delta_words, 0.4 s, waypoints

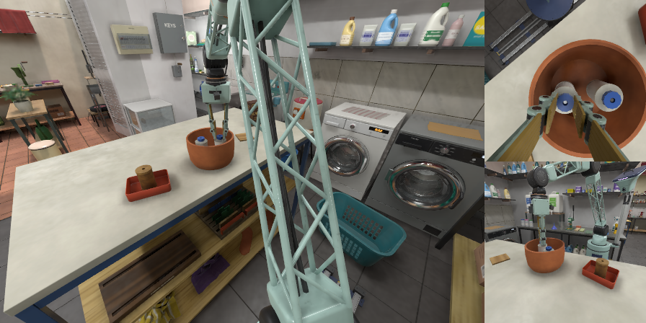R -114 379 860, 0 100 0, -100 0 3, 32. Camera 527, 0 53 85, 100 0 0

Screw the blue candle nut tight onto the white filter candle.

R cw 38 close 7
